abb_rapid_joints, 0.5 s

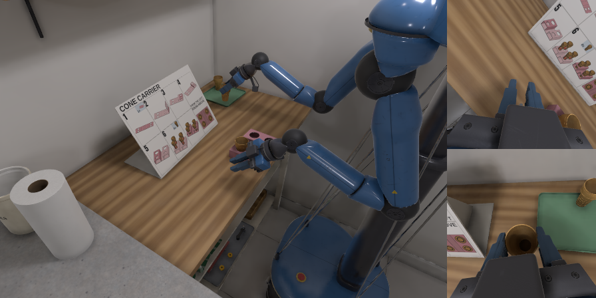R joints -2 21 98 6 -73 -7, 697 -170 986, 71 13 -70, 18 -98 0, 52. L joints -2 -30 141 -18 -61 47, 410 261 960, 76 23 -60, 52 -78 35, 20. Torso joints 682. Base. Camera 102 868 1591, 39 -67 -64, -86 -50 0
T_ROB_R: MoveAbsJ [-2.2,20.8,98.0,5.9,-73.2,-7.4], vmax, fine, tool0;
T_ROB_R: g_MoveTo 52.1;
T_ROB_L: MoveAbsJ [-2.4,-30.1,141.4,-17.6,-61.3,47.0], vmax, fine, tool0;
T_ROB_L: g_MoveTo 19.8;
Set_torso [682.4];
Set_base [0.0,0.0,0.0];

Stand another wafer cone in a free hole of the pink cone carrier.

T_ROB_R: MoveAbsJ [-12.3,8.0,116.2,0.0,-78.2,0.1], vmax, fine, tool0;
T_ROB_R: g_MoveTo 49.4;
Set_base [0.1,-0.1,0.0];
